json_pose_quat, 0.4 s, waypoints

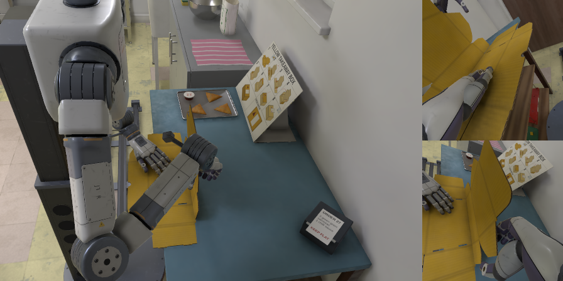R 320 -145 976, -19 -2 -98, 61 78 -14, 52, tips 15 13 124, 21 80 126, 4 80 125, -12 81 122, -27 83 109. L 169 110 761, 19 -20 -96, -62 73 -27, 30, tips 56 -104 74, 27 -143 97, 5 -154 101, -18 -144 98, -40 -123 85. Base. Camera 196 -827 1761, 17 73 -67, 99 -15 8
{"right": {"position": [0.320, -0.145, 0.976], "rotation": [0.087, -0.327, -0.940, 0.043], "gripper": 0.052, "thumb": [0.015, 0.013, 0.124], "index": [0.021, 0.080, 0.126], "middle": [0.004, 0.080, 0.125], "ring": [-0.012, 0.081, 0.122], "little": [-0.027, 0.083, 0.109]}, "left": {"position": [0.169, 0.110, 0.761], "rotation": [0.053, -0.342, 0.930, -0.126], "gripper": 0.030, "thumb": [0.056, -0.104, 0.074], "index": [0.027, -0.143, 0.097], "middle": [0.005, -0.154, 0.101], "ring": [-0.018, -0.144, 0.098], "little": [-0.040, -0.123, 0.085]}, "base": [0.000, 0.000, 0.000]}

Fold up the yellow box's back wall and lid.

{"right": {"position": [0.301, -0.147, 0.964], "rotation": [0.051, -0.188, -0.980, 0.025], "gripper": 0.050, "index": [0.021, 0.078, 0.126], "middle": [0.004, 0.081, 0.125]}, "left": {"position": [0.164, 0.115, 0.745], "rotation": [0.030, -0.344, 0.935, -0.080], "gripper": 0.016, "index": [0.028, -0.137, 0.104], "middle": [0.003, -0.136, 0.117], "ring": [-0.018, -0.135, 0.107]}}
